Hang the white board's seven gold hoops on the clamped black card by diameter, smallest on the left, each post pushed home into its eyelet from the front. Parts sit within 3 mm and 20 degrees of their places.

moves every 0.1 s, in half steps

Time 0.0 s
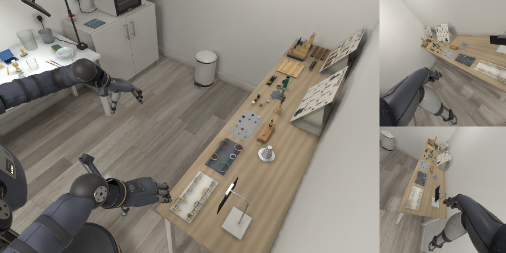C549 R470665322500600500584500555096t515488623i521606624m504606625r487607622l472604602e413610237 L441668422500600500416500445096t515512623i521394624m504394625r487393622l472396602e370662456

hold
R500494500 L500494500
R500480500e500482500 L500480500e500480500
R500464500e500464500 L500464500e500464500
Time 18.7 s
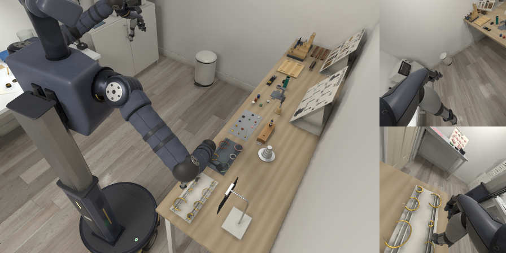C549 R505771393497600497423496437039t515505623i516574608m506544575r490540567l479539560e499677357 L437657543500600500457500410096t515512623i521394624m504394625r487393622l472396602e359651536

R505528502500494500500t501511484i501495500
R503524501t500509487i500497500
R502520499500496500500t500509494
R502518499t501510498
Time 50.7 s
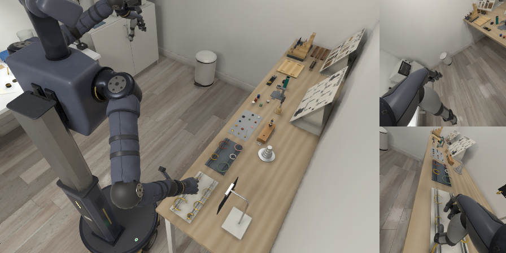C549 R503780391501599512586493550021t517522607i517571608m506544574r490540566l479539560e456671332 L437657543500600500457500410096t515512623i521394624m504394625r487393622l472396602e359651536

R501484502499534503500t500503499i500497499m500500497r500500497l500500498e462508500
R497484499499546503500t500501500i500499500m499500500r499500500l501500500e470508501
R497486499499550503500i500501500m500500501e482510504
R500488500499552503500l500500501
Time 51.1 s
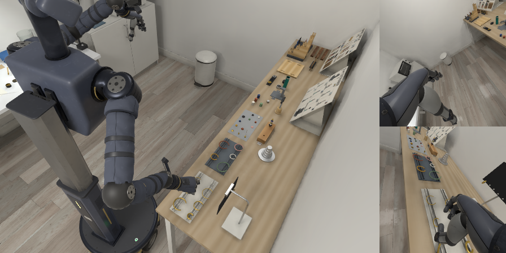C549 R503776391503599511598495517019t517523607i517570607m506544574r490540566l479539559e449673332 L436657543500600500457500410096t515512623i521394624m504394625r487393622l472396602e359651536

R500490500497552504500r500500501
R499492503497552504500
R499492503499552503500e470538521
R498492501498552501500e470542525
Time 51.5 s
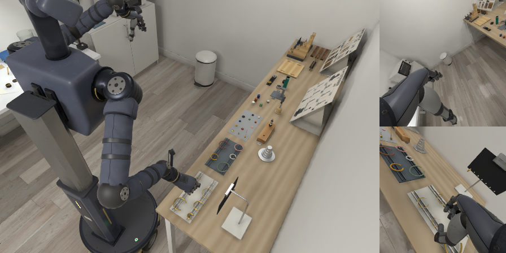C549 R503774391505600509597497478019t517523607i517571607m506544574r490540566l478539560e443679335 L437657543500600500457500410096t515512623i521394624m504394625r487393622l472396602e359651536

R500494500498552501500e471546532
R501496502499552503500
R501498502497552504500
R498500501497552504500e501544535
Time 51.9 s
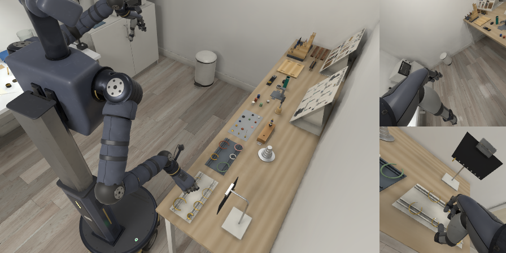C549 R503773391505600505581499441019t517523607i517571607m506544574r490540566l478539560e436690343 L437657543500600500457500410096t515512623i521394624m504394625r487393622l472396602e359651536

R500498500499552503500e513538532
R503500501499550503500e511540537
R500502500497552504500e517538536
R498502501497552504500e525536535
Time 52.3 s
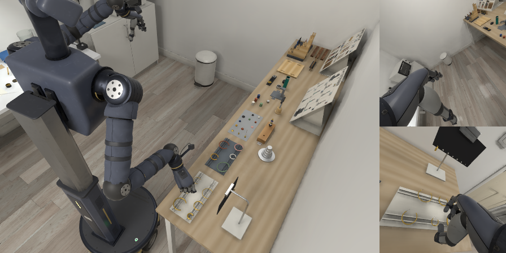C549 R503773391505600503552499415019t517523607i517571607m506544574r490540566l478539560e439698351 L437657543500600500457500410096t515512623i521394624m504394625r487393622l472396602e359651536

R501502502499552503500e529532533
R501504502499552503500
R502506499497550504500e520530542
R500508500498550505500e528524536
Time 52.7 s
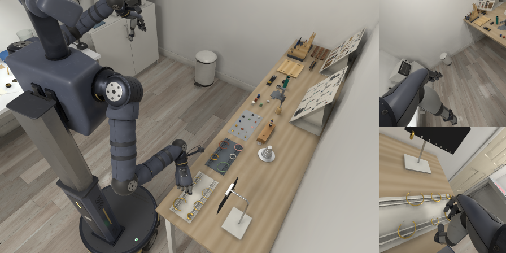C549 R503775391503600500516499401019t517523607i517571607m506544574r490540566l478539560e443705359 L437657543500600500457500410096t515512623i521394624m504394625r487393622l472396602e359651536

R502508499499552503500e520526542
R500510500499552503500e506532550
R500510500497552504500e505530553
R501512502497552504500e508528554
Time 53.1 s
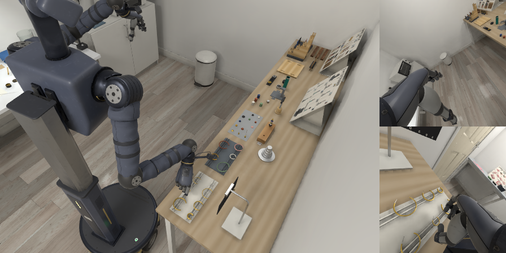C549 R503777391501600498476498403019t517523607i517571607m506544574r490540566l478539560e446711369 L437657543500600500457500410096t515512623i521394624m504394625r487393622l472396602e359651536

R499516503499548503500e508524549
R500520500499536503500
R501520497500520500500
R499512498500508500500
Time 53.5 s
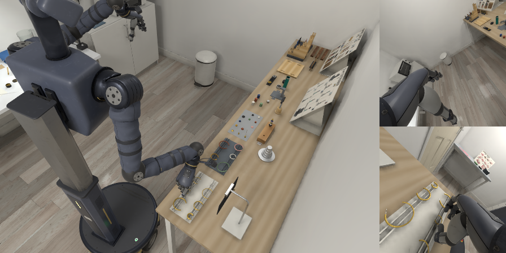C549 R503781391499600498455498411019t517523607i517571607m506544574r490540566l478539560e447715377 L437657543500600500457500410096t515512623i521394624m504394625r487393622l472396602e359651536

R500504500
R500500500
hold
hold
R500508500
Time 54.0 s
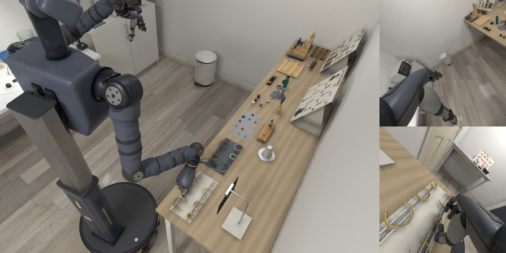C549 R503781391499600498454498411019t517523607i517571607m506544574r490540566l478539560e448715378 L437657543500600500457500410096t515512623i521394624m504394625r487393622l472396602e359651536

R500518500
R500520500
R500516500
R500510500
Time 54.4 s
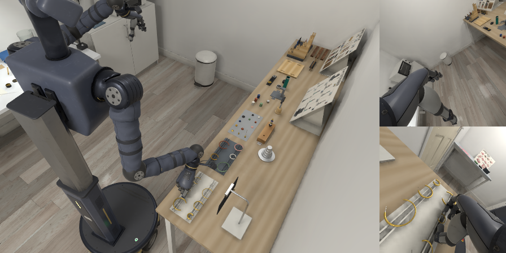C549 R503785391499600498455497411019t517523607i517571607m506544574r490540566l478539560e448716379 L437657543500600500457500410096t515512623i521394624m504394625r487393622l472396602e359651536

R499508498
R500506500
hold
hold
Rt500504500i500496500
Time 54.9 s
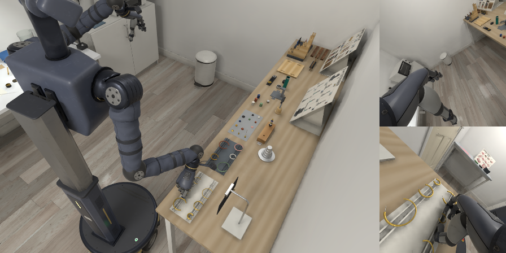C549 R503786391499600498455498411019t517524606i517571607m506544574r490540566l478539560e448716379 L437657543500600500457500410096t515512623i521394624m504394625r487393622l472396602e359651536

Rt500505500i500495500
hold
Rt501503500i501495500
Ri501495500
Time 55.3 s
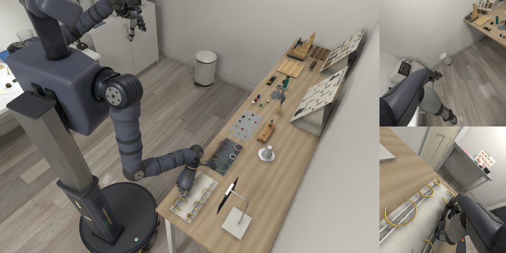C549 R503786391499600498455498411011t517528606i518565607m506544574r490540566l478539560e448716379 L437657543500600500457500410096t515512623i521394624m504394625r487393622l472396602e359651536

hold
Rt500498500i500499500
Rt500501499i500498499m500500498r500501498l501500498
Rm500500497r500500497
Rt500503499i500497499m500500497l501500497
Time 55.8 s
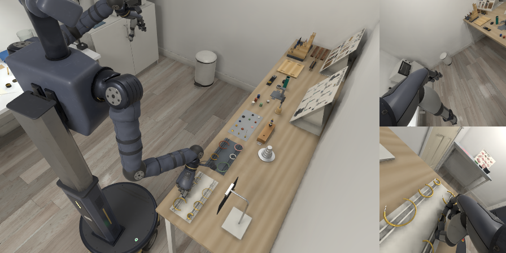C549 R503786391499600498455497411011t517528606i518564607m506544572r490540564l479539558e448716379 L437657543500600500457500410096t515512623i521394624m504394625r487393622l472396602e359651536

Rm500500497r500500497
R500500500m500500497r500500497l500500497
R500494500t500502499m500500497r500500497
R500488500
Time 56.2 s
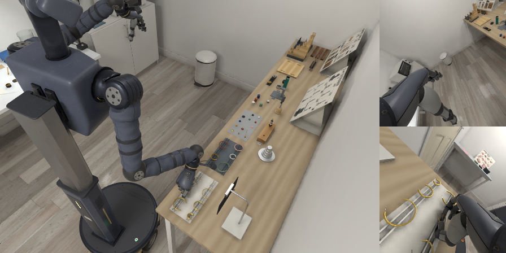C549 R503785391499600498455498411010t518529606i518564608m507544569r490540561l479539555e448716379 L437657543500600500457500410096t515512623i521394624m504394625r487393622l472396602e359651536

R499482498m500500497r500501498l500501499
R499480498
R500478500
R500480500
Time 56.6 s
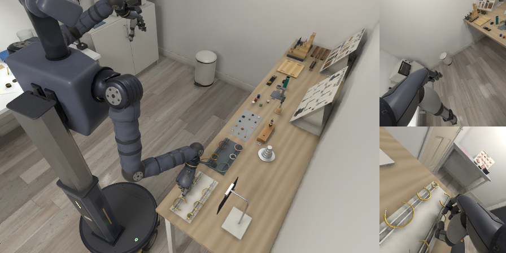C549 R503781391499600498455498411010t518529606i517564608m507544566r490541560l478540554e447715378 L437657543500600500457500410096t515512623i521394624m504394625r487393622l472396602e359651536

R500488500
R500496500
hold
hold
R503488496515490491500
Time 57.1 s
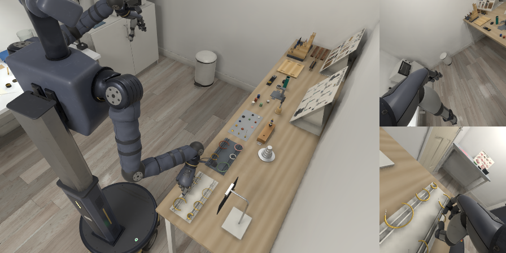C549 R503780391499600498455498411010t518529606i517564608m507544566r490541560l478540554e447715378 L437657543500600500457500410096t515512623i521394624m504394625r487393622l472396602e359651536

R506476490531480481500e458474444
R509472487536476478500e455462428
R516474486537476476500e465450417
R524474484540476472500e474438408
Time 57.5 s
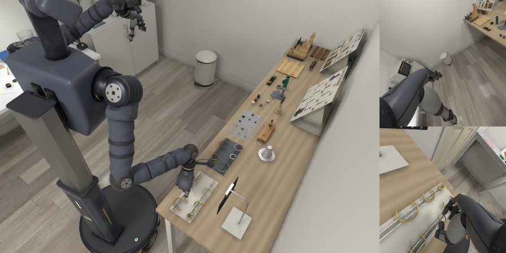C549 R505775390511597520469522408010t518529606i517564608m507544566r490541559l478540554e439708363 L437657543500600500457500410096t515512623i521394624m504394625r487393622l472396602e359651536

R529474486539478470500e471436419
R533474485538480469500
R538474482537482467500t498501500i501495498r500501499l500501499
R540474481536484463500
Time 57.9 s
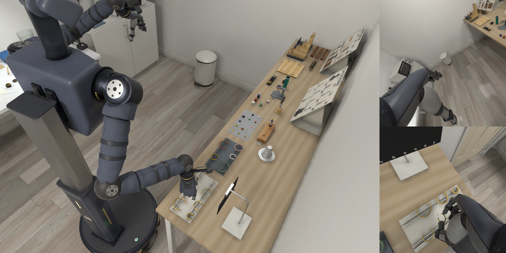C549 R514768388528581552495555417010t518529606i517564608m507544566r490541559l478540554e431696350 L437657543500600500457500410096t515512623i521394624m504394625r487393622l472396602e359651536

R543476480534486460500
R545478479531488459500t501503498l501500500
R548478480529492458500t501503499i500498500e488472479
R548480480527494454500t501503500i500499501m500500508r500499507l501498507e500476480
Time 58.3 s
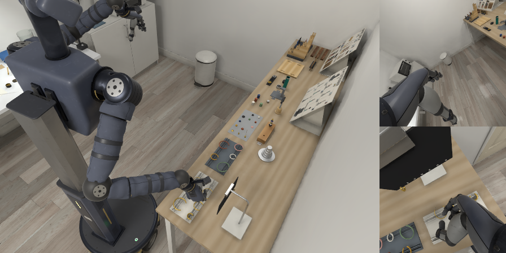C549 R522762385541559570518570431006t517531606i518559606m507544566r490541559l478541553e426689345 L437657543500600500457500410096t515512623i521394624m504394625r487393622l472396602e359651536

R549482481526496452500t500504501i500497502e512478479
R547484482521500450500t500504501i500496501r500499506l500499505e533476471
R547488482518502449500t500504500i500495500e560466463
R544492481516504450500t500503500i501495500e571478473
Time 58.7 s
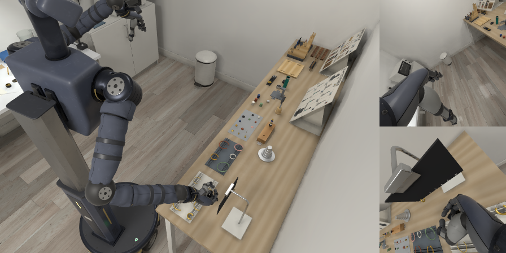C549 R535757382556524579549568445000t517536607i519555608m507544574r490540566l479539560e433683339 L436657543500600500457500410096t515512623i521394624m504394625r487393622l472396602e359651536

R541492483512506450500t500503500i501495500e562504495
R540494486507508450500
R536494492506508453500t500503500
R528496493505506469500t500504500
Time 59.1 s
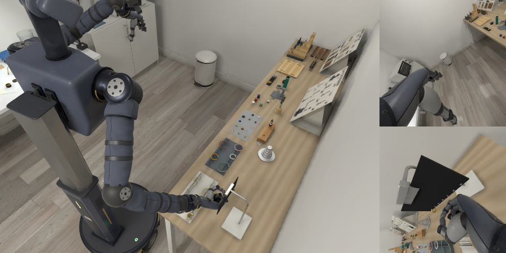C549 R544754378563497577568550446000t517538607i520551608m507544574r490540566l479539560e445688341 L437657543500600500457500410096t515512623i521394624m504394625r487393622l472396602e359651536

R522496494503504488500t500505500
R517498494t500501499i500498499
R511500495t501503497i501496497m500500498r500500498l500500498
R504500498500500500500m500500497r500500497
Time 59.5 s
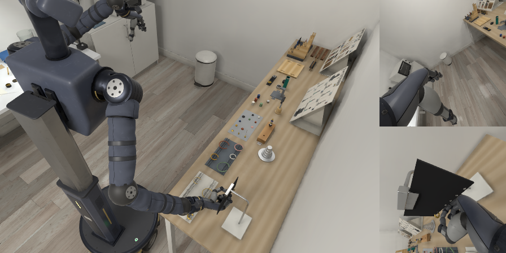C549 R548754377564492576570547446000t517540607i519552609m507544574r490540566l479539559e448690343 L437657543500600500457500410096t515512623i521394624m504394625r487393622l472396602e359651536

R500500500m500500497l501500497
Ri500497498m500500497r500500497
Rm500500497r500500497l501501498
Rm500500497l500500498
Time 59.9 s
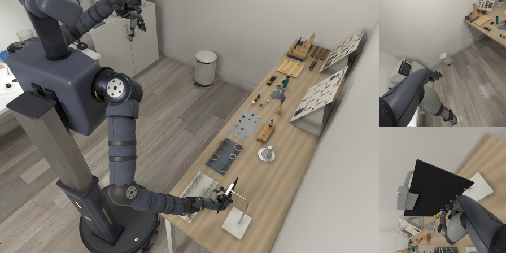C549 R548754377564492576570546446000t518540606i520551608m507544570r490540562l479539556e448690343 L437657543500600500457500410096t515512623i521394624m504394625r487393622l472396602e359651536

Rm500500497r500501498l500501498
hold
Rl500501499
R497500499t500503499
R490502494t500501499i500500499m500500502r499500501l500500501
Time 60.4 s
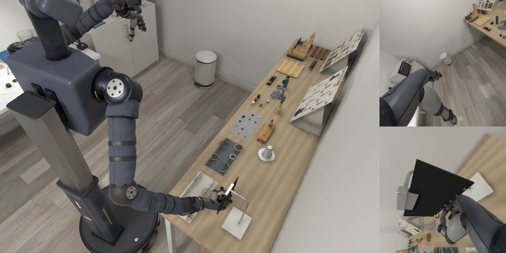C549 R548754377564492576570547446000t518540606i520551607m507544567r491541560l479541554e448690343 L437657543500600500457500410096t515512623i521394624m504394625r487393622l472396602e359651536

R481506489499498503500t500498500i499504500m500498504r500500502
R470510488498494514500t500496500i499507500m500498505l501498504
R463512491494492529500m500499504r500500502
R461514496488492541500r500500502
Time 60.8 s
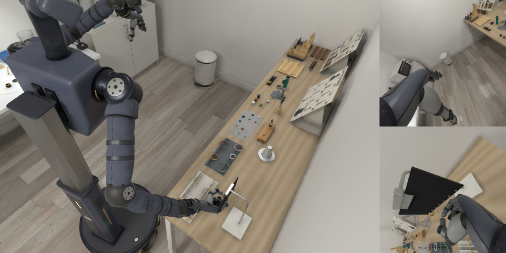C549 R543756375563498578568551447000t517537606i519556607m507542571r490541562l479539557e446684339 L437657543500600500457500410096t515512623i521394624m504394625r487393622l472396602e359651536

R461514503485492547500m500501502r500500502l500500502
R461514507480496547500r500500502
R459516512477498546500r500500502e407534533
R457516516475504545500m499501501r500500502e396568567
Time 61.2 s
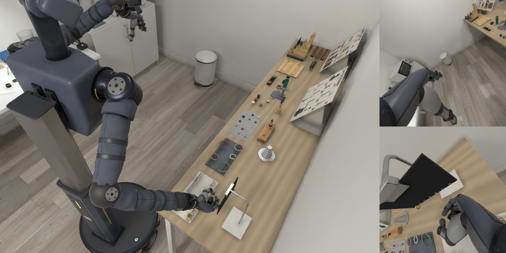C549 R533761376554532578547566441000t517536606i518558607m507543573r490541565l479539559e433682338 L437657543500600500457500410096t515512623i521394624m504394625r487393622l472396602e359651536

R456520514469510543500e419572578
R459522511466518540500e455560568
R464524513467522538500e486542546
R468524513468524535500e507536534
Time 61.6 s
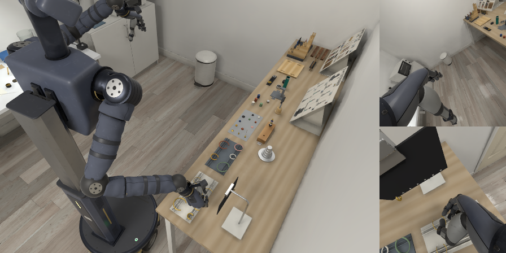C549 R523766378547564561519560422000t517536606i519558608m506544574r490541566l479539559e421695352 L436657543500600500457500410096t515512623i521394624m504394625r487393622l472396602e359651536

R469524515466526531500e524532526
R470522516465530530500e531538532
R475522516466532527500e537546545
R477522517467534524500e542550556
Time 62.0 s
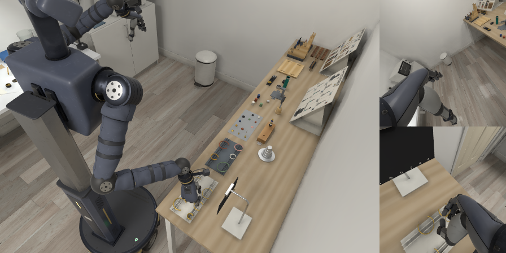C549 R516772380540586532489540409000t517536606i519558608m506544574r490541566l479539559e427703360 L437657543500600500457500410096t515512623i521394624m504394625r487393622l472396602e359651536

R482522517467536524500e546550560
R487524515466538522500e552546564
R490524511467538520500e557540564
R492522511467538520500e556538571
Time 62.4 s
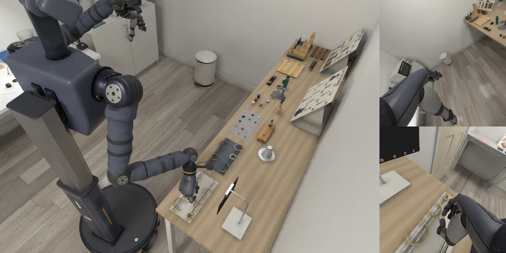C549 R512777382530595501458514410000t517536606i519558608m506544574r490541566l479539559e437713373 L437657543500600500457500410096t515512623i521394624m504394625r487393622l472396602e359651536

R494522510471536518500e553534575
R498524505479526512500
R501522502487516506500
R500514500
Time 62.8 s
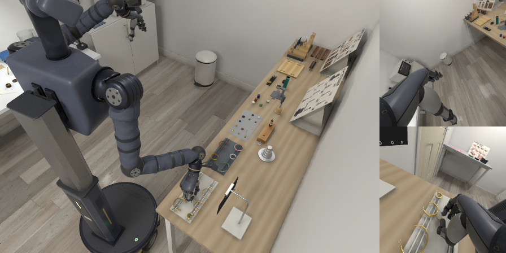C549 R511782382518596480441495420000t517536606i519558608m506544574r490541566l479539559e445718385 L437657543500600500457500410096t515512623i521394624m504394625r487393622l472396602e359651536

R500504500498502501500
hold
hold
hold
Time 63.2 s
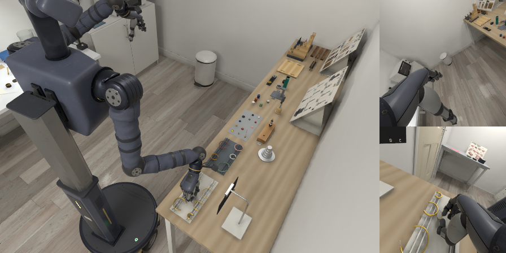C549 R511782382518596479440494420000t517536606i519558608m506544574r490541566l479539559e446718386 L437657543500600500457500410096t515512623i521394624m504394625r487393622l472396602e359651536

R503510496500498500500
R504518494502498499500
R502518495
R503514496
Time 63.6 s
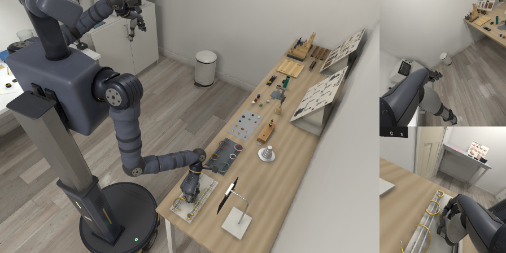C549 R511785381518596480440495420000t517536606i519558608m506544574r490541566l479539559e446718386 L437657543500600500457500410096t515512623i521394624m504394625r487393622l472396602e359651536

R501510497
R501508497
hold
R500502500
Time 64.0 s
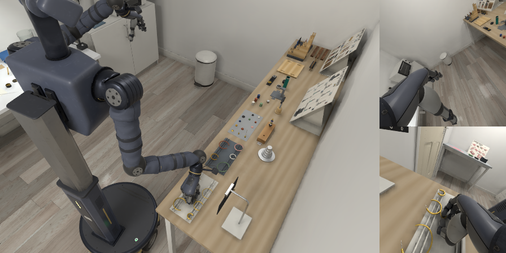C549 R512787381518596480440495420000t517536606i519558608m506544574r490541566l479539559e447718386 L437657543500600500457500410096t515512623i521394624m504394625r487393622l472396602e359651536

hold
hold
R500500500
hold
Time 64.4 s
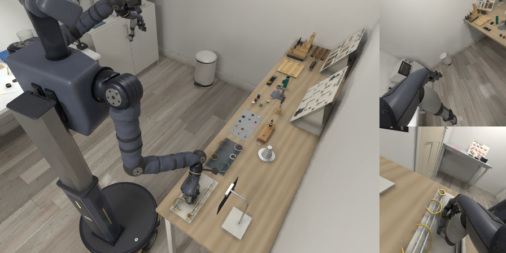C549 R512787381518596480440495420000t517536606i519558608m506544574r490541566l479539559e447718386 L437657543500600500457500410096t515512623i521394624m504394625r487393622l472396602e359651536

hold
Rt500503500i500496500
Rt500504500
Ri500495500
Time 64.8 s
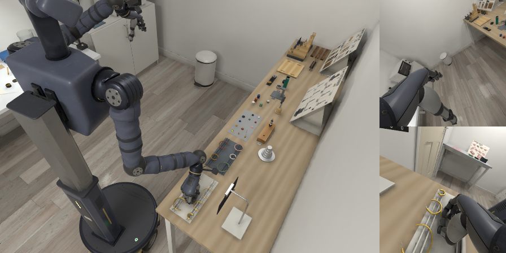C549 R512787381518596480440495420000t517538606i519556608m506544574r490541566l479539559e447718386 L437657543500600500457500410096t515512623i521394624m504394625r487393622l472396602e359651536

Rt500503500i500495500
Rt500503501
Rt500499500i500499500
Rt501502498i501497498m500500499r500500499
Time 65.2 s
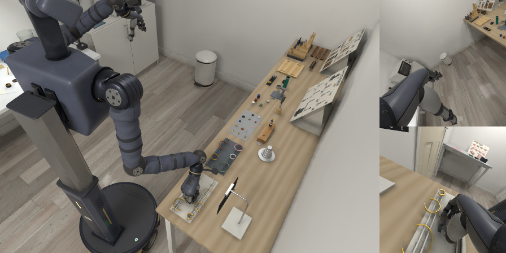C549 R512787381518596480440495420000t517540607i519553609m506543574r490541566l479539559e447718386 L437657543500600500457500410096t515512623i521394624m504394625r487393622l472396602e359651536

Rm500500497r500500497l500500498
Rt501503499i501496498
Rt500503499m500500497r500500497l501500497
Rm500500497r499500497
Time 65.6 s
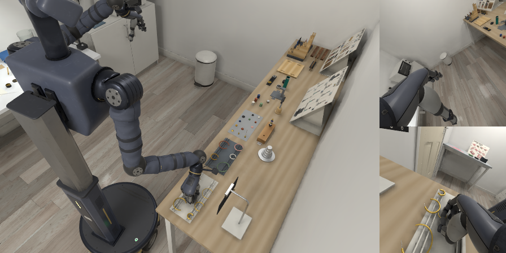C549 R512787381518596480440495420000t518540606i520552608m506544571r491540563l479539557e447718386 L437657543500600500457500410096t515512623i521394624m504394625r487393622l472396602e359651536

Rm500500497l501501498
Rm500500497r500501498l500501498
Rr500501498
R500494500
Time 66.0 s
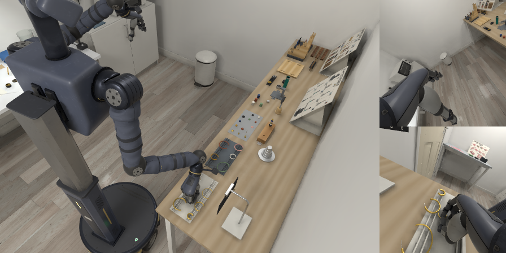C549 R512787381518596480440495420000t518540606i520552608m506544567r490541560l479540555e447718386 L437657543500600500457500410096t515512623i521394624m504394625r487393622l472396602e359651536

R500486500
R499482498
R499480498
R500478500
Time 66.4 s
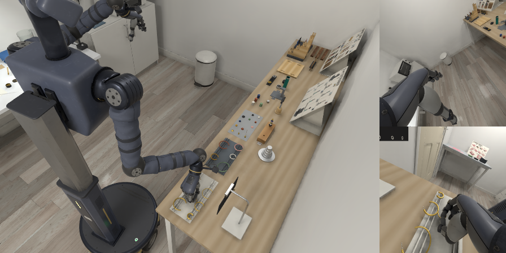C549 R511783381518596480440495420000t518540606i520552608m506544567r490541560l479540554e446718385 L437657543500600500457500410096t515512623i521394624m504394625r487393622l472396602e359651536

R500478500
R500488500
R500496500
hold
hold
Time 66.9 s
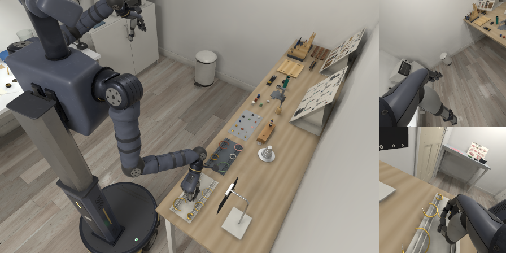C549 R512780381518596480440495420000t518540606i520552608m506544567r490541560l479540554e445717385 L437657543500600500457500410096t515512623i521394624m504394625r487393622l472396602e359651536

R498492501506482504500
R496484502513462509500e480484452
R493484503516456510500e478478444
R490488507516456510500
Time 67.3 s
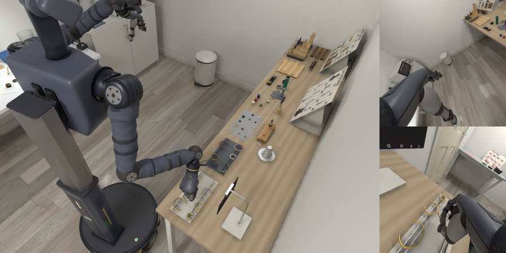C549 R510778382516599493463500407000t518540606i520552608m506544567r490541560l479540554e442715377 L437657543500600500457500410096t515512623i521394624m504394625r487393622l472396602e359651536

R487490510517454512500
R486492513519454511500e485472441
R484494514519454511500e492468440
R484496514517456512500e491470449
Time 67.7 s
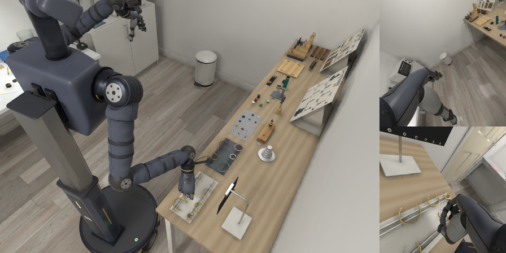C549 R507776386506599510497511401000t518540606i520552608m506544567r490541560l479540554e439709365 L437657543500600500457500410096t515512623i521394624m504394625r487393622l472396602e359651536

R484498517517456512500e493470457
R484498518517456512500e494470459
R484500518519456511500e496470460
R483502519519454511500e501470460
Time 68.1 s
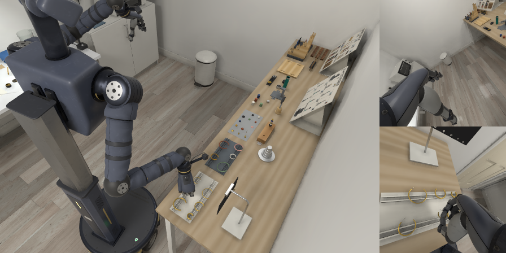C549 R503776390492597523528524407000t518540606i520552608m506544567r490541560l479540554e438703356 L437657543500600500457500410096t515512623i521394624m504394625r487393622l472396602e359651536

R484502518517454512500e506468462
R485504516516456510500e511468466
R487508515518456509500e515470466
R487510515519456511500
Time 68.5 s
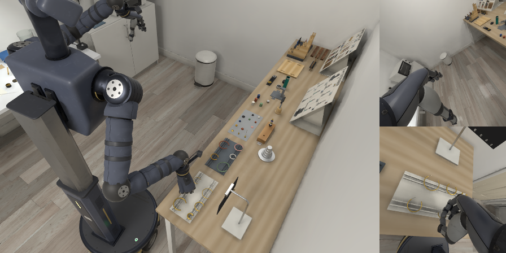C549 R499777394477593529552537423000t518540606i520552608m506544567r490541560l479540554e440696348 L437657543500600500457500410096t515512623i521394624m504394625r487393622l472396602e359651536

R491510513517456512500
R493512512516458510500
R494516507513466509500
R498516505510478506500
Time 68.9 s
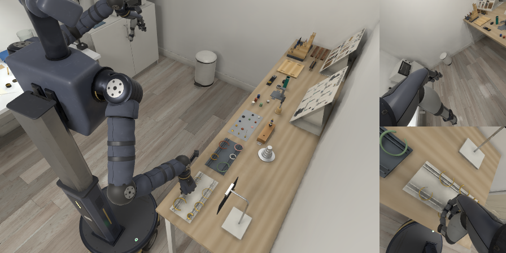C549 R497780396461587530569549447000t518540606i520552608m506544567r490541560l479540554e446691344 L437657543500600500457500410096t515512623i521394624m504394625r487393622l472396602e359651536

R499510503
hold
R497500499500500500500
hold
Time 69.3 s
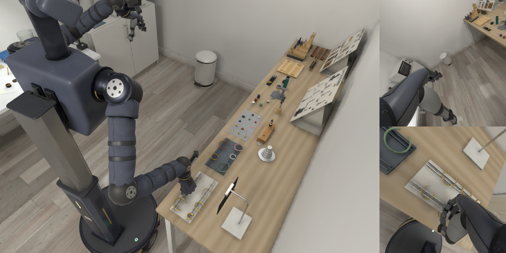C549 R497781397458586530570551451000t518540606i520552608m506544567r490541560l479540554e447691344 L437657543500600500457500410096t515512623i521394624m504394625r487393622l472396602e359651536

R500500500
R502506499
R500510500
R500510500
